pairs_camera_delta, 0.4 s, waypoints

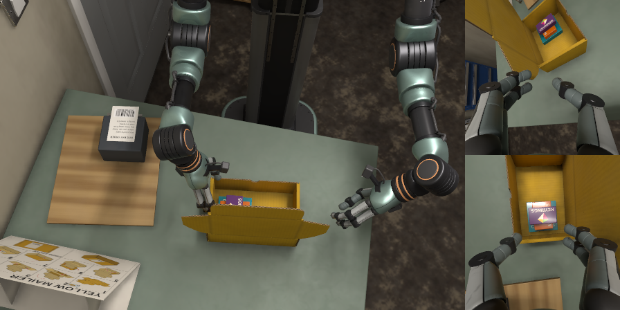R -43 90 1216, 35 49 80, -8 86 -50, 67, tips 0 -42 145, 12 42 147, -12 41 147. L 260 134 1153, -69 39 61, 40 -49 77, 32, tips 0 24 145, 12 -25 146, -12 -24 147. Base. Camera 1278, 1 -44 -90

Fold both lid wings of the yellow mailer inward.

R: position x=-35 y=-3 z=-34 rotation rx=-3.4 ry=+7.1 rz=-2.5 grip=-15 thumb thumb_x=+0 thumb_y=+8 thumb_z=+0 index index_x=+0 index_y=-8 index_z=+0 middle middle_x=+0 middle_y=-8 middle_z=+0 | L: position x=-1 y=+3 z=-26 rotation rx=+12.0 ry=-8.8 rz=-14.3 grip=-6 thumb thumb_x=+0 thumb_y=-4 thumb_z=-1 index index_x=+0 index_y=+5 index_z=+0 middle middle_x=+0 middle_y=+4 middle_z=+0 | base forward=+0 left=+0 turn_left=+0.0
